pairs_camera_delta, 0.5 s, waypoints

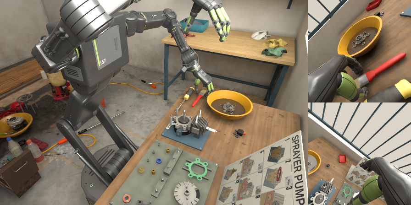R 154 -213 600, 2 80 60, 87 28 -40, 96, tips 15 -12 123, 21 106 124, 4 106 125, -13 107 122, -28 104 102. L 278 -55 1134, 5 82 58, -84 -27 46, 42, tips 15 -18 124, 24 -75 125, 7 -75 126, -10 -40 66, -21 -39 59. Base. Camera 1476, -2 -80 -60

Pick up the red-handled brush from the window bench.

R: position x=+0 y=+0 z=+0 rotation rx=+0.0 ry=+0.0 rz=-0.1 | L: position x=-3 y=+4 z=+0 rotation rx=-0.4 ry=+0.2 rz=+0.2 grip=-8 thumb thumb_x=+0 thumb_y=-6 thumb_z=+0 index index_x=+0 index_y=+5 index_z=+0 middle middle_x=+0 middle_y=+6 middle_z=+0 ring ring_x=+0 ring_y=+1 ring_z=+0 little little_x=+0 little_y=+0 little_z=+0 | base forward=+0 left=+0 turn_left=+0.0
